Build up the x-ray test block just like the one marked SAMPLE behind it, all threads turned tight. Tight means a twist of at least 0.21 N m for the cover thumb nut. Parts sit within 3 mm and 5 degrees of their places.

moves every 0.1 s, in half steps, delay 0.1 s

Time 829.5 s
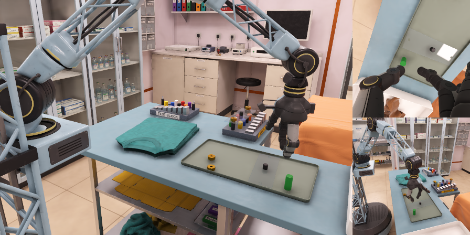C520 R589604448500600504511496599029t500473675i530625656m500525678r470623659e487474449

R514560477e529534489
R505540493e516520497
Re506508501
R498504500
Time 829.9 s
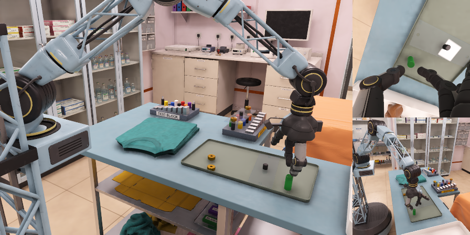C520 R592615443500600504511496599029t500473675i530625656m500525678r470623659e494482445

R498498500
hold
hold
hold
R500518502500500502500
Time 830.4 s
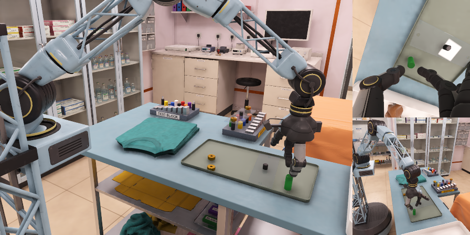C520 R591615443501600504511496599029t500473675i530625656m500525678r470623659e494482445

R500536502
R500546502
R500538500t500501500m500499500r500502498
R498522500t500504500m500496500
